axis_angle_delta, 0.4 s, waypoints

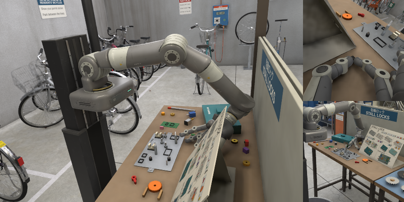R 554 11 24, -48 -68 -55, -85 51 11, 0, tips 0 -13 175, 30 110 168, 0 10 177, -30 111 167. Base. Camera 785 -759 599, -47 80 -38, 88 47 -10

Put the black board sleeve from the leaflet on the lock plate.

position: -1.4 0.8 3.5; rotation: 0.44 -0.32 -0.84 10.8; gripper: 0.9; thumb: 0.0 -0.6 0.0; index: 0.0 0.1 -0.1; middle: 0.0 0.6 0.0; ring: 0.0 0.1 -0.1
base: 0.0 0.0 0.0
